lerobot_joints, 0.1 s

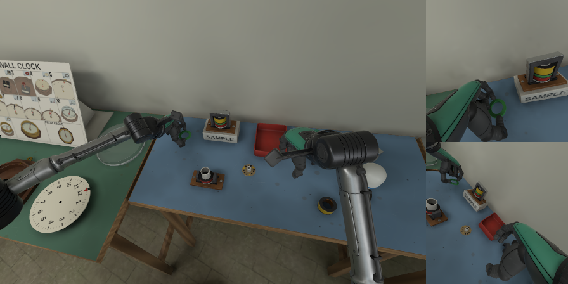R joints -2 47 38 122 58 -90 1, 418 -446 132, 0 0 -100, 100 2 0, 54, tips 15 12 124, 24 81 125, 6 81 125, -10 40 66, -21 39 59. L joints 84 0 -89 59 49 -48 75, 630 -160 30, -2 -36 -93, -100 5 0, 23, tips 17 -21 107, 16 -73 108, 6 -44 67, -10 -42 59, -22 -40 54. Torso joints 215. Base. Camera 136 -278 617, 61 3 -79, -8 -99 -10
{"right_j1.pos": -2.2, "right_j2.pos": 46.7, "right_j3.pos": 38.3, "right_j4.pos": 122.0, "right_j5.pos": 58.0, "right_j6.pos": -89.9, "right_j7.pos": 0.7, "right_grip.pos": 56, "right_thumb_x.pos": 14.5, "right_thumb_y.pos": 12.1, "right_thumb_z.pos": 124.1, "right_index_x.pos": 24.1, "right_index_y.pos": 81.0, "right_index_z.pos": 125.2, "right_middle_x.pos": 6.1, "right_middle_y.pos": 81.3, "right_middle_z.pos": 125.1, "right_ring_x.pos": -10.0, "right_ring_y.pos": 40.3, "right_ring_z.pos": 65.8, "right_little_x.pos": -21.1, "right_little_y.pos": 39.5, "right_little_z.pos": 59.3, "left_j1.pos": 83.7, "left_j2.pos": 0.4, "left_j3.pos": -88.7, "left_j4.pos": 58.7, "left_j5.pos": 49.1, "left_j6.pos": -48.5, "left_j7.pos": 75.1, "left_grip.pos": 24, "left_thumb_x.pos": 16.5, "left_thumb_y.pos": -20.7, "left_thumb_z.pos": 106.5, "left_index_x.pos": 16.4, "left_index_y.pos": -73.1, "left_index_z.pos": 107.8, "left_middle_x.pos": 6.2, "left_middle_y.pos": -44.2, "left_middle_z.pos": 66.6, "left_ring_x.pos": -9.7, "left_ring_y.pos": -41.7, "left_ring_z.pos": 59.1, "left_little_x.pos": -21.6, "left_little_y.pos": -40.3, "left_little_z.pos": 53.9, "t1.pos": 215.2, "forward.pos": 0.0, "left.pos": 0.0, "turn_left.pos": 0.0}

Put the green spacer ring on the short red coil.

{"right_j1.pos": -2.2, "right_j2.pos": 46.6, "right_j3.pos": 38.3, "right_j4.pos": 122.0, "right_j5.pos": 58.0, "right_j6.pos": -89.9, "right_j7.pos": 0.7, "right_grip.pos": 56, "right_thumb_x.pos": 14.7, "right_thumb_y.pos": 13.0, "right_thumb_z.pos": 124.1, "right_index_x.pos": 24.1, "right_index_y.pos": 80.6, "right_index_z.pos": 125.2, "right_middle_x.pos": 6.0, "right_middle_y.pos": 80.9, "right_middle_z.pos": 125.0, "right_ring_x.pos": -10.0, "right_ring_y.pos": 40.3, "right_ring_z.pos": 65.8, "right_little_x.pos": -21.6, "right_little_y.pos": 39.6, "right_little_z.pos": 58.9, "left_j1.pos": 84.8, "left_j2.pos": 4.0, "left_j3.pos": -89.2, "left_j4.pos": 72.0, "left_j5.pos": 47.9, "left_j6.pos": -52.8, "left_j7.pos": 79.2, "left_grip.pos": 9, "left_thumb_x.pos": 16.6, "left_thumb_y.pos": -24.8, "left_thumb_z.pos": 105.6, "left_index_x.pos": 17.0, "left_index_y.pos": -68.6, "left_index_z.pos": 106.8, "left_middle_x.pos": 6.2, "left_middle_y.pos": -44.2, "left_middle_z.pos": 65.2, "left_ring_x.pos": -10.2, "left_ring_y.pos": -42.2, "left_ring_z.pos": 57.6, "left_little_x.pos": -21.6, "left_little_y.pos": -41.3, "left_little_z.pos": 52.4, "t1.pos": 215.3, "forward.pos": 0.0, "left.pos": 0.0, "turn_left.pos": 0.0}
